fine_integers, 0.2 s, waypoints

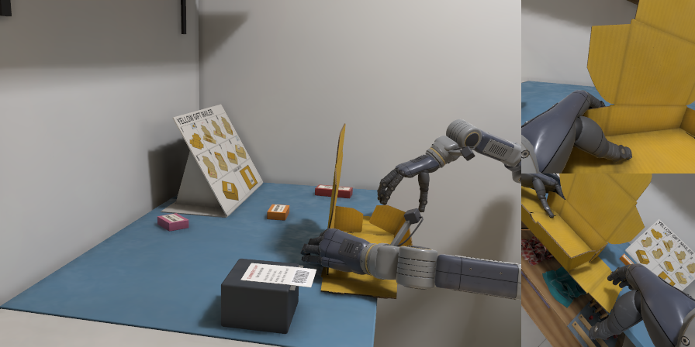R 494 -216 878, 21 7 -98, 93 28 22, 90, tips 15 -6 124, 21 99 125, 4 99 126, -13 100 122, -28 99 105. L 664 109 849, 32 -80 -51, -89 -6 -45, 46, tips 26 2 125, 21 -62 127, 4 -57 119, -12 -85 122, -27 -87 109. Base. Camera 609 1221 1253, 18 -96 -21, -98 -18 1
49399,-21578,87828,17882,24105,2700,8966,1532,-554,12443,2091,9932,12539,403,9893,12573,-1269,9978,12205,-2786,9854,10542,66395,10865,84941,15997,-19095,13422,4589,2597,171,12492,2141,-6186,12679,412,-5651,11893,-1230,-8498,12185,-2726,-8722,10889,0,0,0

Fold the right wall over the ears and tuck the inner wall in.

47956,-21639,86715,16342,24548,4279,8966,1532,-480,12456,2072,9925,12524,409,9826,12567,-1267,9988,12204,-2800,9929,10568,66163,10263,83136,16002,-19638,13560,5431,-1299,1518,11541,2133,-6106,12648,473,-4744,11316,-1252,-8464,12158,-2724,-8672,10930,12,2,1
